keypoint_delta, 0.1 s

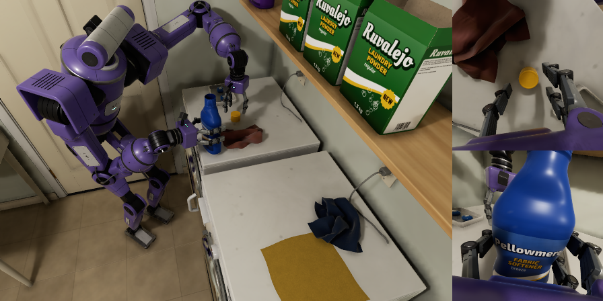R -43 748 873, 84 14 52, 53 0 -85, 102. L 50 798 1065, 0 100 -1, -91 1 41, 72. Camera 871, 0 72 70, 100 0 0

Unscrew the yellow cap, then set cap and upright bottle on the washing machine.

R500507502505501491495500504 L500458499499500502499501502
